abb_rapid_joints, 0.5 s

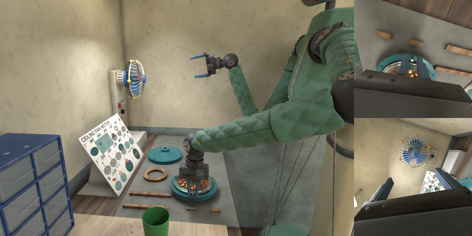R joints 19 -6 -27 134 -21 -76 78, 701 2 1346, 98 11 -17, -10 -42 -90, 110. L joints 36 77 -69 108 66 -63 -43, 568 552 887, 2 1 -100, 98 22 2, 20. Torso joints 900. Base. Camera 401 1270 1403, 30 -92 -27, -95 -31 0
T_ROB_R: MoveAbsJ [18.8,-6.2,-26.9,134.2,-20.6,-75.6,78.2], vmax, fine, tool0;
T_ROB_R: g_MoveTo 110.0;
T_ROB_L: MoveAbsJ [36.0,77.3,-68.7,108.3,66.5,-63.1,-42.7], vmax, fine, tool0;
T_ROB_L: g_MoveTo 20.5;
Set_torso [900.1];
Set_base [0.0,0.0,0.0];

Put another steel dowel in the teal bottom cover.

T_ROB_L: MoveAbsJ [37.3,78.8,-67.3,110.9,68.2,-66.1,-41.9], vmax, fine, tool0;
Set_base [0.0,-0.1,0.0];
